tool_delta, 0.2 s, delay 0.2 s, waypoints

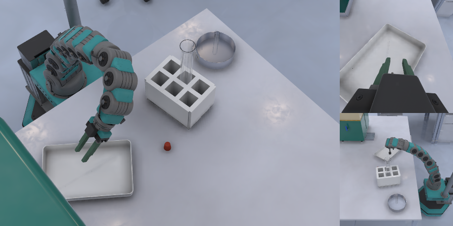R -279 1556 757, -53 76 -36, -56 1 83, 35. Camera 2391, 1 86 51, 100 -1 0

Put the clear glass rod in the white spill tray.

R513544465499500500525
